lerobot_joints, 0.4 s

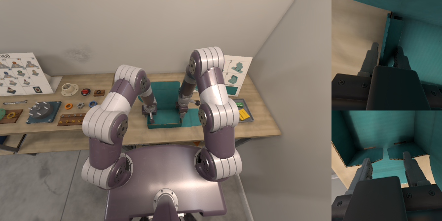R joints -9 46 7 114 -2 12 -80, 417 -136 933, 3 0 -100, 100 2 3, 62. L joints -21 41 33 93 -53 14 72, 428 92 892, 14 15 -98, 0 -99 -15, 33. Torso joints 811. Base. Camera 6 -5 1670, 50 -3 -86, -6 -100 0
{"right_j1.pos": -8.7, "right_j2.pos": 46.1, "right_j3.pos": 6.7, "right_j4.pos": 114.3, "right_j5.pos": -1.9, "right_j6.pos": 11.5, "right_j7.pos": -80.3, "right_grip.pos": 66, "left_j1.pos": -21.0, "left_j2.pos": 40.8, "left_j3.pos": 32.8, "left_j4.pos": 93.4, "left_j5.pos": -52.6, "left_j6.pos": 13.6, "left_j7.pos": 71.9, "left_grip.pos": 36, "t1.pos": 810.8, "forward.pos": 0.0, "left.pos": 0.0, "turn_left.pos": 0.0}

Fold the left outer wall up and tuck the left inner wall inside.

{"right_j1.pos": -8.7, "right_j2.pos": 47.5, "right_j3.pos": 7.0, "right_j4.pos": 113.4, "right_j5.pos": -1.9, "right_j6.pos": 11.2, "right_j7.pos": -80.4, "right_grip.pos": 67, "left_j1.pos": -24.6, "left_j2.pos": 20.9, "left_j3.pos": 70.5, "left_j4.pos": 72.9, "left_j5.pos": -85.3, "left_j6.pos": 18.4, "left_j7.pos": 105.6, "left_grip.pos": 35, "t1.pos": 809.7, "forward.pos": 0.0, "left.pos": 0.0, "turn_left.pos": 0.0}
